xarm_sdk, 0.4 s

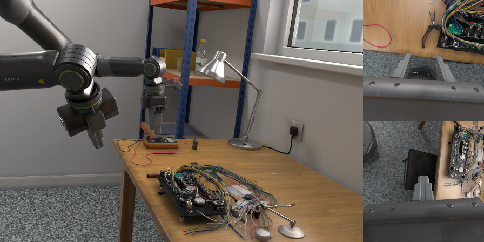R 591 111 247, -14 55 -82, 51 76 42, 0. L 489 559 179, 7 8 -99, 74 -68 0, 49. Camera 1090 -544 488, -41 89 -21, 90 43 10
right.set_servo_cartesian([590.6, 111.1, 246.7, 153.1, -22.7, 157.3])
right.set_gripper_position(0)
left.set_servo_cartesian([488.6, 559.4, 178.6, 179.9, -6.0, 47.5])
left.set_gripper_position(380)

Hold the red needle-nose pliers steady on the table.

right.set_servo_cartesian([590.3, 111.4, 206.7, 153.2, -22.8, 157.3])
left.set_servo_cartesian([488.6, 559.3, 138.7, 179.9, -6.0, 47.5])
